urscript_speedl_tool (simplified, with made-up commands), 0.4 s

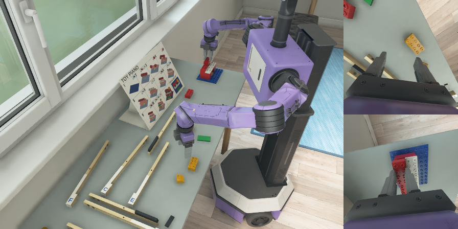R 218 937 1593, 0 100 0, 92 0 -40, 24. L 47 952 852, 0 100 0, 31 0 -95, 70. Base. Camera 1763, -1 66 75, 100 1 0

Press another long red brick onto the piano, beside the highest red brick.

right: speedl(in_tool([0.000, 0.000, 0.025, 0.00, 0.00, 0.00]), a=5)
right: rq_move(254)
left: speedl(in_tool([0.000, 0.000, 0.000, 0.00, 0.00, 0.00]), a=5)
left: rq_move(64)
set_base([0.000, 0.000, 0.000])
